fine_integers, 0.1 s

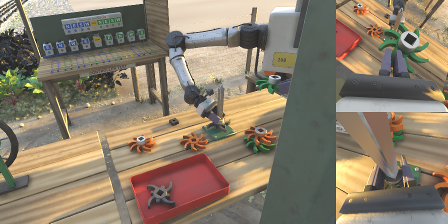R 375 -270 878, 20 88 -42, 98 -22 0, 38. L 457 -28 1110, -17 -85 -50, -98 20 0, 9. Base. Camera 1286 -17 1491, -74 -43 -52, -46 88 -7
37495,-26998,87781,-17183,-13749,-10935,3781,45659,-2801,110973,13955,-17036,8038,919,0,0,0

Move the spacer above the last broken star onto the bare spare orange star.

37495,-26996,88946,-17182,-13748,-10931,2782,45659,-2800,111001,13944,-17018,8040,24,8,10,0
